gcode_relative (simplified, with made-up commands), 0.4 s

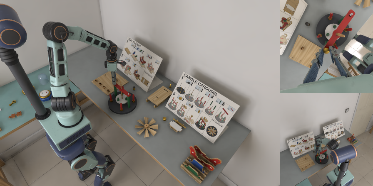R 426 91 191, 0 1 -100, -65 -76 0, 25. Base. Camera -142 -784 1148, 47 50 -73, 73 -68 0

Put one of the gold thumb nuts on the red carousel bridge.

G91 G1 X-0.7 Y-0.2 Z-0.2 A-0.5 B0.2 C-47.2 S17.3
